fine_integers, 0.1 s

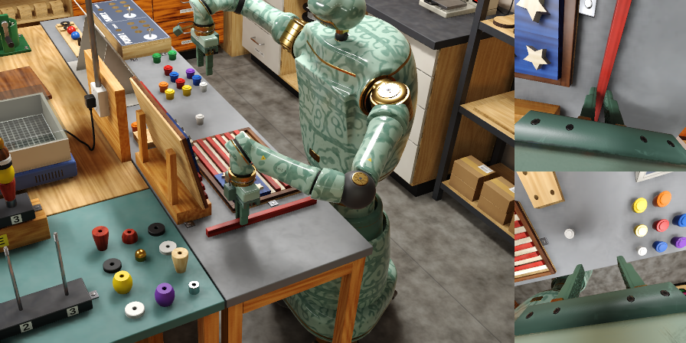R 366 -371 159, 0 0 -100, 0 -100 0, 60. L 530 231 26, -1 1 -100, 1 100 1, 15. Base. Camera 1143 1408 1101, -40 -72 -57, -88 47 3
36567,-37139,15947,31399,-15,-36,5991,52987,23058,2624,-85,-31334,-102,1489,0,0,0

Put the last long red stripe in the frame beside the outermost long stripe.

36559,-37152,15918,31398,-15,-35,5991,53036,23051,2971,-89,-31335,-105,0,-13,-19,-3
